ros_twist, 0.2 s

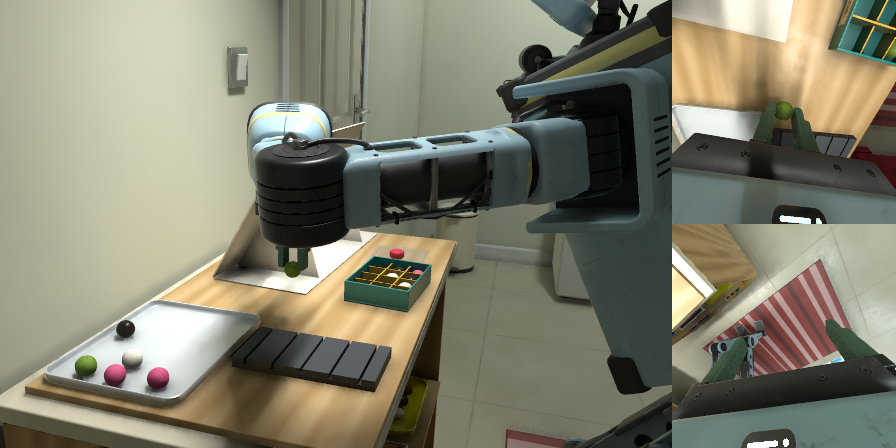R 401 -459 216, -1 -1 -100, 0 -100 1, 110. L 465 312 105, 0 0 -100, -96 -26 0, 23. Base. Camera -160 991 423, 60 -75 -27, -78 -63 2

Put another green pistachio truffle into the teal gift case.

right_twist: {linear: {x: 0.000, y: 0.000, z: 0.000}, angular: {x: 0.00, y: 0.00, z: 0.00}}
right_gripper: {position: 0.110}
left_twist: {linear: {x: -0.086, y: -0.211, z: 0.000}, angular: {x: 0.00, y: 0.00, z: 0.00}}
left_gripper: {position: 0.019}
cmd_vel: {linear: {x: 0.000, y: 0.000}, angular: {z: 0.00}}
